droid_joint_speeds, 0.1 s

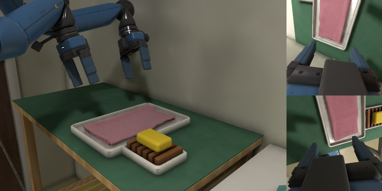R joints -52 2 108 -20 -110 31, 355 16 149, 24 -22 -95, 20 -94 27, 94. L joints -6 20 82 27 -98 -157, 553 61 151, -1 -46 -89, -20 87 -45, 94. Torso joints 805. Base. Camera 163 -678 322, 46 83 -30, 87 -49 0

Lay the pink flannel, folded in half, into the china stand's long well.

[0.04, -0.05, 0.11, 0.08, 0.03, -0.01, 0.00, 0.00, -0.01, 0.01, 0.00, 0.00, 0.01, 0.00, 0.000, 0.000, 0.000, 0.00]
